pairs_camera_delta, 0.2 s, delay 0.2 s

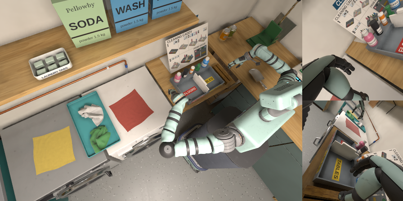R 643 -260 1272, -5 39 92, -99 8 -9, 48, tips 12 9 104, 17 69 105, 4 70 106. L 148 -21 1148, -5 39 92, 27 89 -37, 58, tips 13 -4 105, 17 -75 105, 3 -74 105. Base. Camera 1234, 4 -39 -92

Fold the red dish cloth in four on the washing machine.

R: position x=-1 y=+0 z=+0 rotation rx=+0.1 ry=+0.0 rz=+0.0 grip=+1 thumb thumb_x=+0 thumb_y=-1 thumb_z=+1 index index_x=+0 index_y=+0 index_z=+0 middle middle_x=+0 middle_y=+0 middle_z=+0 | L: position x=-1 y=+0 z=+0 rotation rx=+0.1 ry=+0.1 rz=+0.0 thumb thumb_x=+0 thumb_y=+0 thumb_z=+0 index index_x=+0 index_y=+0 index_z=+0 middle middle_x=+0 middle_y=+0 middle_z=+0 | base forward=+9 left=+91 turn_left=+0.2
